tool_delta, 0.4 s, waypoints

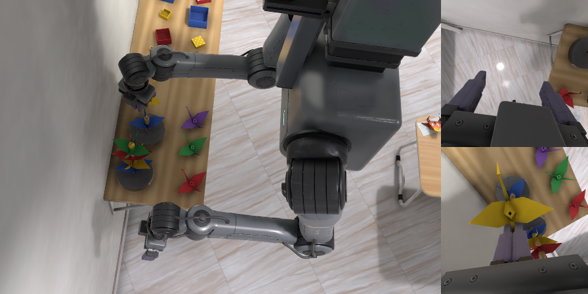R -103 1439 767, 2 100 2, 86 0 -50, 5. L -49 1455 367, -20 98 2, 8 0 100, 94. Base. Camera 2484, 9 91 41, 100 -10 0

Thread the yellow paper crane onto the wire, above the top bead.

R499500531500500500501 L500500500 B500500500
